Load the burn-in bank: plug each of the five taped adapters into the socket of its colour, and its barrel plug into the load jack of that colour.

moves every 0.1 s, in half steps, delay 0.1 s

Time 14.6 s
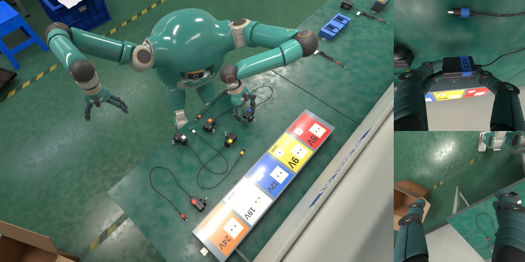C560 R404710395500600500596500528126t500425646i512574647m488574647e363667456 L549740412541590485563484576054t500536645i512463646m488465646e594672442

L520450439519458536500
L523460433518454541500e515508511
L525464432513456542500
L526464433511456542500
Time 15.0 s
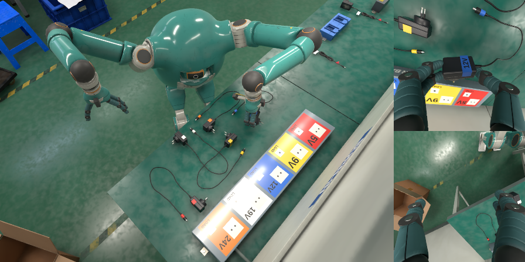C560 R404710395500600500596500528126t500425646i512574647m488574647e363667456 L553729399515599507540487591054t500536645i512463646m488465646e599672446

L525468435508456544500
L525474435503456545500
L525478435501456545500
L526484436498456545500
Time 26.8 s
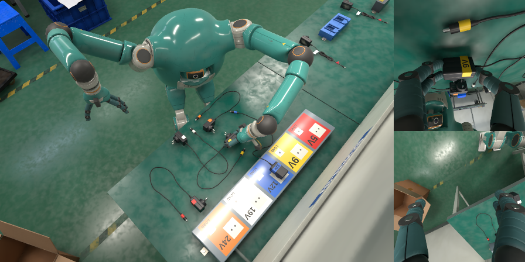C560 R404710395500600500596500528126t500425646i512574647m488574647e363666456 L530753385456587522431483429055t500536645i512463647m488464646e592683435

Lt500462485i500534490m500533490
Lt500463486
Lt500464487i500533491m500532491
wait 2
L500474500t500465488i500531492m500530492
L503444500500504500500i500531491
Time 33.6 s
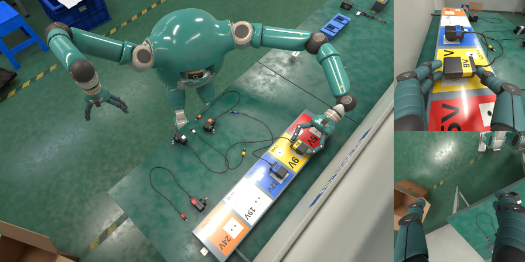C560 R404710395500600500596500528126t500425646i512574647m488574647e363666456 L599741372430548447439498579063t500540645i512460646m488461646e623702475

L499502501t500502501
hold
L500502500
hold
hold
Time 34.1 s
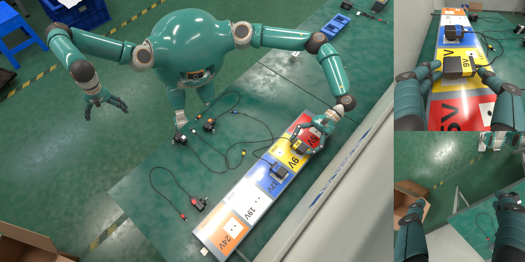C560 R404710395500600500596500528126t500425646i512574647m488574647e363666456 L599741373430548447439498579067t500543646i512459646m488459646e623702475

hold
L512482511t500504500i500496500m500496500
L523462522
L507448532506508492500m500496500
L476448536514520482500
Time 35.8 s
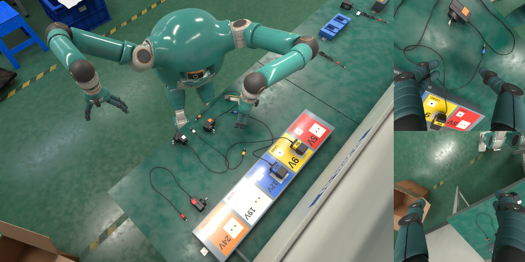C560 R404710395500600500596500528126t500425646i512574647m488574647e363666456 L534725399499599511525489596075t500547646i512455646m488455646e593676439

L375510540485550454500
L382514539482548457500e340466464
L399530535482542465500e358478480
L422546527486532475500
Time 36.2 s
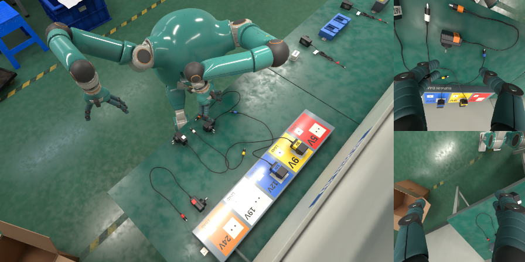C560 R404710395500600500596500528126t500425646i512574647m488574647e363667456 L508726407536593493555485582075t500547646i512455646m488455646e560668427

L455550516491518487500
L484542506496508496500
L499524501
L500508500
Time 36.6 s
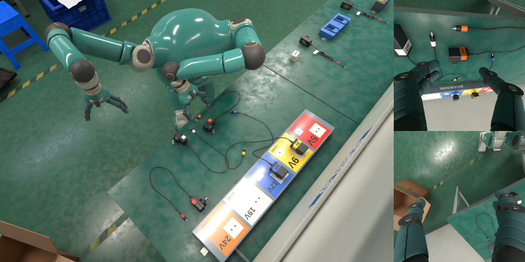C560 R404710395500600500596500528126t500425646i512574647m488574647e363667456 L497736411546587479565483574075t500547646i512455646m488455646e543669424

hold
hold
hold
L509518498501504501500
L516534494501506501500
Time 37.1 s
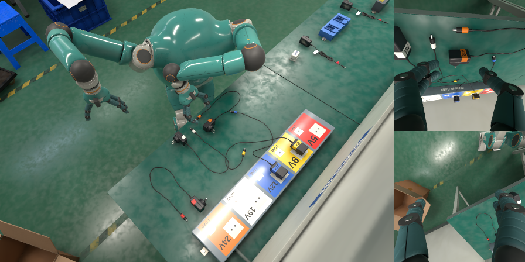C560 R404710395500600500596500528126t500425646i512574647m488574647e363667456 L497737411545587480565483574075t500547646i512455646m488455646e543670424

L522542491500506500500
L523546490
L522542488
L520538490
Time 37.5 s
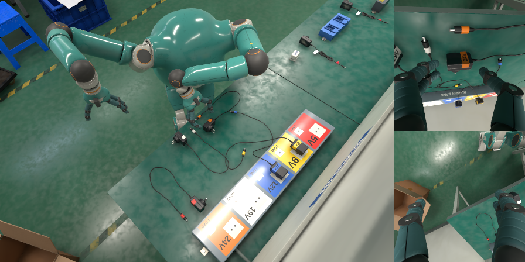C560 R404710395500600500596500528126t500425646i512574647m488574647e363667456 L500745409544587478568483571075t500547646i512455646m488455646e547675422

L515530492
L510522496
L506510497
L501502499
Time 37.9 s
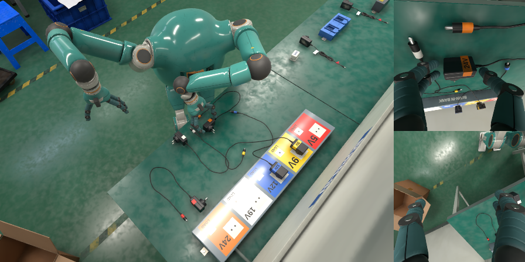C560 R404710395500600500596500528126t500425646i512574647m488574647e363667456 L504753407544587478568483571075t500547646i512455646m488455646e550679420

Le500490503
hold
L500500500500502500500
L500500500
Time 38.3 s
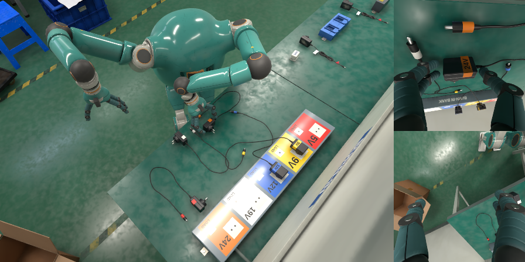C560 R404710395500600500596500528126t500425646i512574647m488574647e363666456 L505753407544587478568484571075t500547646i512455646m488455646e550678421

Lt500496500i500504500m500504500
Lt500488500i500512500m500512500
Li500512500m500512500
Lt500497500i500501500m500501500
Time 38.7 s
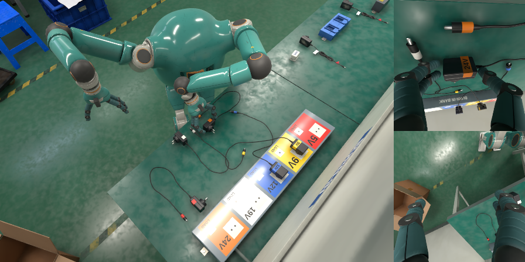C560 R404710395500600500596500528126t500425646i512574647m488574647e363666456 L505753407544587478569483570067t500543646i512459647m488458647e550678421

Lt500496499i500502500m500501500
Lt500495499i500503500m500502500
Lt500492498i500507499m500506499
Lt500491499i500508499m500507499
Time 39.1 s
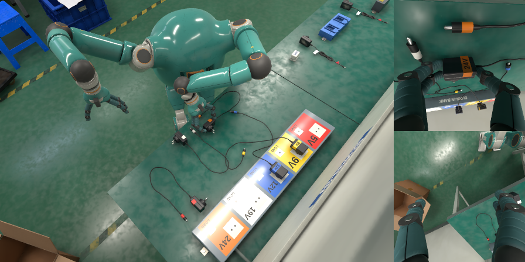C560 R404710395500600500596500528126t500425646i512574647m488574647e363666456 L505753407544587478569483571058t500538645i512463647m488464646e550678421

Lt500490499i500509499m500507499
Lt500489499i500509499m500508499
Lt500488498i500510499
Lt500487498i500511499m500509499
hold
L500496500t500485497i500512498m500511498
L500476500
L501450499500498503500t500484497i500514498m500512498
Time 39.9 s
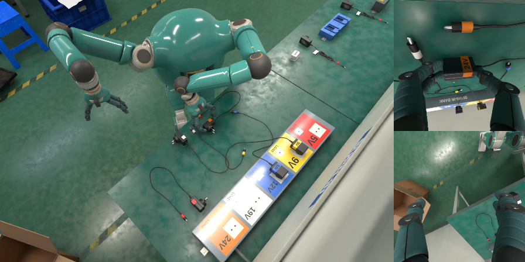C560 R404710395500600500596500528126t500425646i512574647m488574647e363666456 L505752407544587478569483570056t500537645i512463647m488465646e550678421

L509428492504490507500t500483497
L521418484509482513500
L535430473516472523500t500481496i500516497m500514498
L547452468521462532500
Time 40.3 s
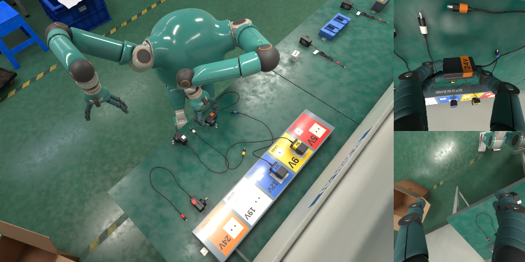C560 R404710395500600500596500528126t500425646i512574647m488574647e363666456 L508736405538591486563485576056t500537645i512463647m488465646e556672424

L554462465521458535500t500479496i500517497m500515498
L553464463518456538500
L551466464514456539500t500478495i500518497m500516497e576514528
L553468466511458539500t500477494i500519496m500517496e576516534
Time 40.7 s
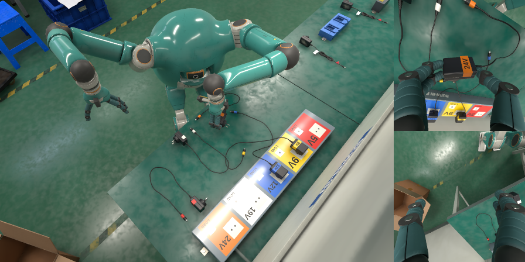C560 R404710395500600500596500528126t500425646i512574647m488574647e363666456 L519728398511599509539487591056t500537645i512463647m488465647e575674428

L556468466508458541500e576522536
L556472466505458541500t500475493i500521495m500519496e573520542
L554476467502458541500
L553478469499458544500t500474493i500522496m500520496
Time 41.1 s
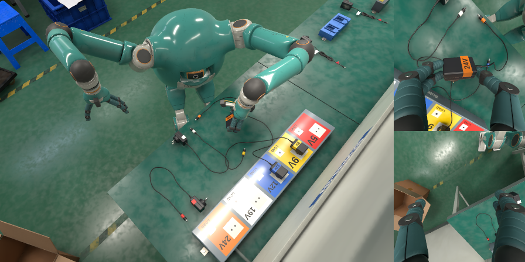C560 R404710395500600500596500528126t500425646i512574647m488574647e363666456 L529722391480597513515490598055t500537645i512464647m488465646e592678437

L555482469496458544500t500473492i500522495
L555484469492458542500t500472492i500523495m500521495
L554486470489460542500
L552490472487460542500t500470491i500524494m500523495
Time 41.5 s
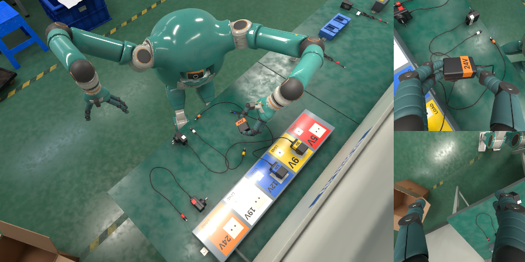C560 R404710395500600500596500528126t500425646i512574647m488574647e363666456 L542717383444583495482493598055t500536645i512464647m488465646e606685448

L552492472482460540500
L551492473481460539500t500469490i500526494m500524494e542520570
L545494475481464533500
L539496478482470527500t500467489i500527493m500525494
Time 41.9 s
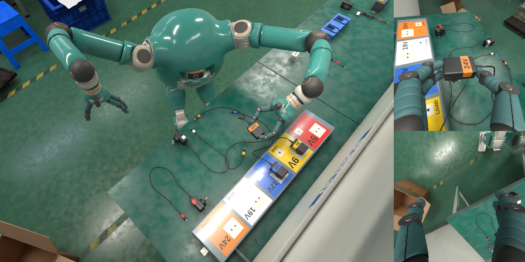C560 R404710395500600500596500528126t500425646i512574647m488574647e363666456 L552715377429564469457496590055t500536645i512464646m488465646e617691464

L528496483486478521500
L519498488491484514500t500466488i500528492m500527493
L509498495494492508500
Lt500465487i500530492m500528492
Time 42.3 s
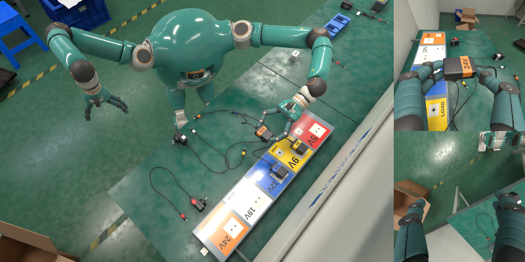C560 R404710395500600500596500528126t500425646i512574647m488574647e363666456 L559714372428547449441497581055t500536645i512464646m488465646e621694473

hold
hold
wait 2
L499500499
hold
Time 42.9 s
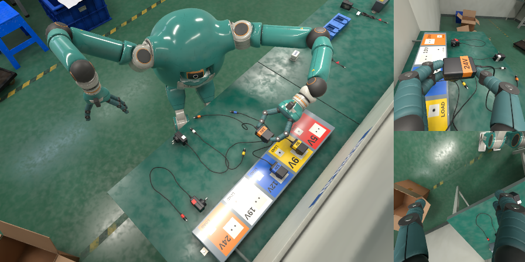C560 R404710395500600500596500528126t500425646i512574647m488574647e363666456 L559714372427546449441497581055t500536645i512464646m488465646e622694474

hold
L500498500
hold
hold
B503497500
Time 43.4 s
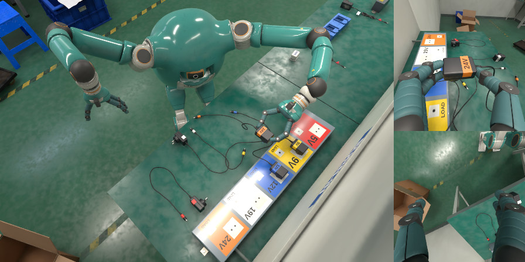C560 R404710395500600500596500528126t500425646i512574647m488574647e363666456 L558714372427546449441497581055t500536645i512464646m488465646e622694473

B507493500
B512487500
B518482500
B523478499
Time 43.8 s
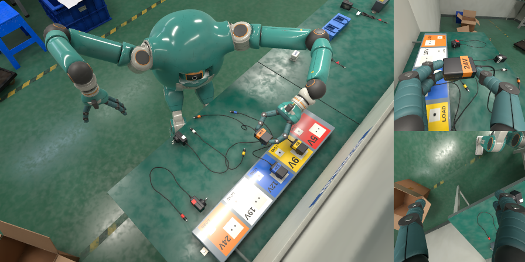C560 R402710392500600500596500528126t500425646i512574647m488574647e361666452 L557714369427546449441497581054t500536645i512464646m488465646e619694470

B526474499
B529471499
B532468499
B534466499
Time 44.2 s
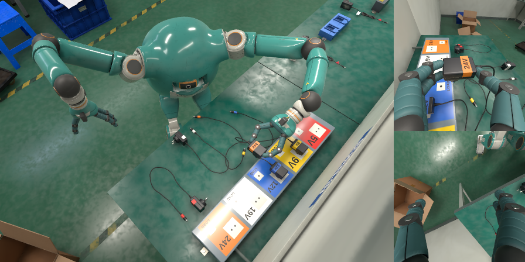C560 R396710380500600500596500528126t500425646i512574647m488574647e353666438 L550714357427546449441497581054t500536645i512464646m488465646e612694456

B536465499
B537464499
B536464499
B535465499
